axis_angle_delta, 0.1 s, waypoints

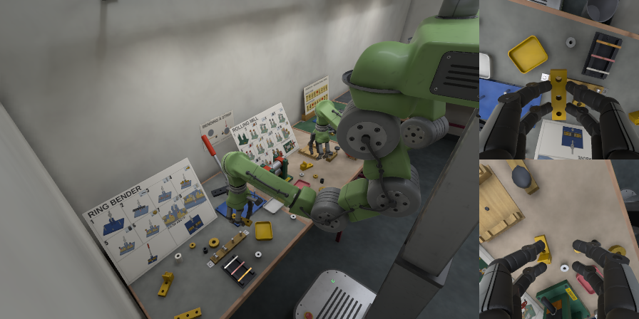R 421 -288 110, 0 -1 -100, -87 49 0, 39, tips 18 -27 146, 18 27 146, -18 28 147, -18 -27 146. L 400 300 141, 0 1 -100, -22 98 1, 16, tips 18 15 146, 18 -17 146, -18 -16 146, -18 16 146. Base. Camera -61 698 841, 61 -55 -58, -71 -71 -7

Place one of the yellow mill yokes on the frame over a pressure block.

right position: 0.0 0.0 0.1; gripper: 3.8; thumb: 0.0 0.0 0.0; index: 0.0 0.0 0.0; middle: 0.0 0.0 -0.1; ring: 0.0 0.0 0.0
left position: 2.1 -7.7 1.4; rotation: -0.75 -0.14 0.64 0.6; gripper: 0.2; thumb: 0.0 -2.2 -1.1; index: 0.0 3.1 -1.6; middle: 0.0 2.9 -1.5; ring: 0.0 -2.9 -1.5
base: -0.1 0.0 0.0
